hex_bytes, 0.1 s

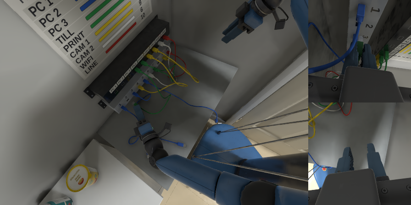R 237 421 476, -46 87 15, 29 -1 96, 28. L -144 556 238, -41 -1 91, 1 -100 -1, 11. Base. Camera 1464, -11 90 43, 99 13 0

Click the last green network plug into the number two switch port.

800800800800800800B4482B7D684C800800800FFF800800800
